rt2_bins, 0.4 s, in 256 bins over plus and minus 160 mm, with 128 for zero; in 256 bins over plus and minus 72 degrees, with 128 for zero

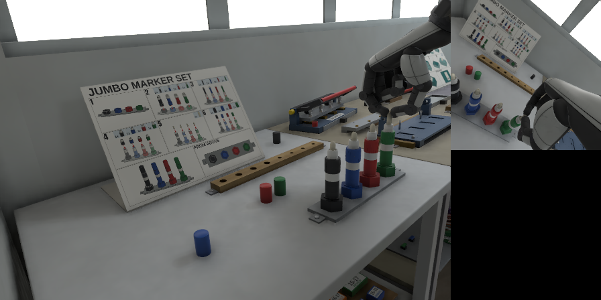R 505 -29 988, 0 0 -100, 99 17 0, 0, tips 24 53 154, 26 77 157, 9 64 89, -14 60 79, -31 60 72. Base. Camera 60 553 1167, 87 -37 -32, -42 -90 -10

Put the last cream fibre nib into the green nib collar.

0 128 128 124 128 128 128 255 128 128 128 128 128 128 128 128 128 128 128 128 128 128 128 128 128 128
